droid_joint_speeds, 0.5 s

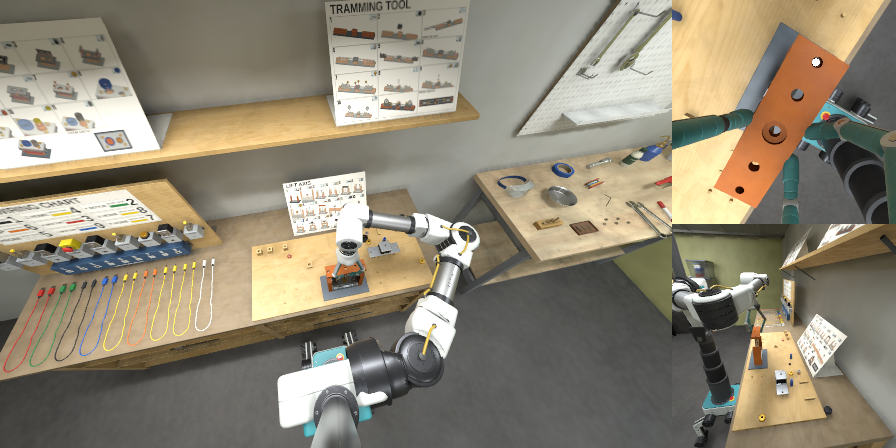R joints 86 49 -77 123 -87 100 75, 363 -128 224, 0 0 -100, -100 1 0, 45, tips 0 -38 199, 16 18 197, -16 18 197. Torso joints 436. Base. Camera 50 -23 1087, 53 -11 -84, -21 -98 0

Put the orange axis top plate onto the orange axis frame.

[-0.13, 0.02, -0.07, 0.02, -0.17, -0.10, -0.02, 0.83, 0.000, 0.000, 0.000, 0.000, 0.000, 0.000, 0.000, 0.000, 0.000, 0.000, 0.000, 0.000, 0.000]
